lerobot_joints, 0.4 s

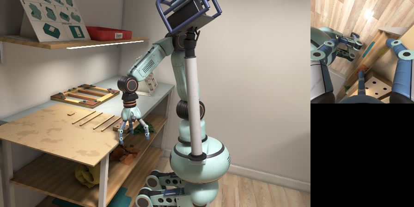R joints -51 3 121 -2 55 53, 195 284 16, -20 0 -98, 98 -1 -20, 123, tips 0 -70 147, 61 34 147, -61 31 147. Torso joints 69. Base. Camera -142 1296 534, 23 -92 -31, -95 -27 12
{"j1.pos": -51.3, "j2.pos": 2.5, "j3.pos": 121.4, "j4.pos": -1.7, "j5.pos": 54.7, "j6.pos": 52.7, "grip.pos": 86, "thumb_x.pos": 0.0, "thumb_y.pos": -69.9, "thumb_z.pos": 146.9, "index_x.pos": 61.2, "index_y.pos": 34.0, "index_z.pos": 146.7, "middle_x.pos": -60.7, "middle_y.pos": 31.3, "middle_z.pos": 146.7, "t1.pos": 68.9, "forward.pos": 0.0, "left.pos": 0.0, "turn_left.pos": 0.0}

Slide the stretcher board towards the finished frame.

{"j1.pos": -48.0, "j2.pos": 4.7, "j3.pos": 117.6, "j4.pos": -1.6, "j5.pos": 56.1, "j6.pos": 49.2, "grip.pos": 88, "thumb_x.pos": 0.0, "thumb_y.pos": -70.0, "thumb_z.pos": 146.8, "index_x.pos": 61.9, "index_y.pos": 34.9, "index_z.pos": 146.2, "middle_x.pos": -60.9, "middle_y.pos": 37.3, "middle_z.pos": 146.1, "t1.pos": 68.8, "forward.pos": -0.3, "left.pos": 0.0, "turn_left.pos": 0.0}
